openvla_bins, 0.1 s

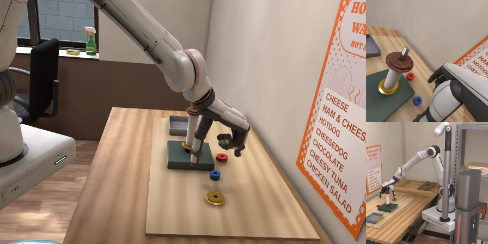R 98 93 873, -6 91 41, 90 -12 42, 84, tips 21 -6 177, 21 136 178, 8 62 106, -14 57 94, -31 55 84. Camera 1321, 9 -92 -39

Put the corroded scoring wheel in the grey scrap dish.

126 123 127 130 130 123 131 128 131 128 128 125 128 128 128 128 128 128 128 128 128 128
